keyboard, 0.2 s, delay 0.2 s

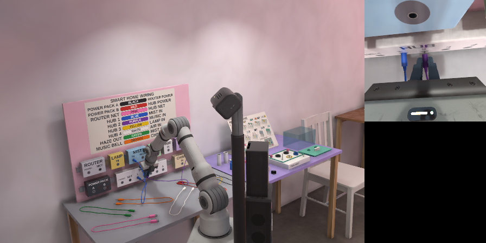R -281 861 2049, -29 87 41, 82 0 58, 11. Base. Camera 1691, -1 25 97, 100 6 0

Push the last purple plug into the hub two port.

> a3 w4 x11
